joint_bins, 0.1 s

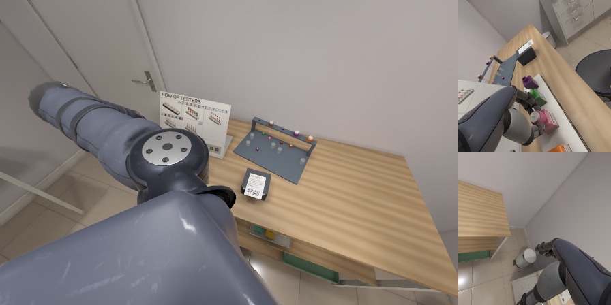R joints -52 82 100 121 96 -99 23, 352 -437 525, 0 0 -100, 100 0 0, 96, tips 15 -12 123, 21 106 124, 4 106 125, -13 107 122, -28 104 102. L joints 84 124 -136 70 -22 63 48, 39 642 112, 1 0 -100, -77 63 0, 20, tips 16 -30 124, 24 -65 125, 6 -64 125, -9 -41 58, -21 -40 53. Torso joints 857. Base. Head 63 51. Camera 85 68 723, 29 56 -77, 89 -46 0

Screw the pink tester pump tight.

128 128 128 128 128 128 128 255 128 128 128 128 128 128 128 128 128 128 128 128 128 128 128 126 117 128 124 115 141 103 15 128 128 128 128 128 128 128 128 128 128 127 127 128 128 127 128 128 128 128 128 128
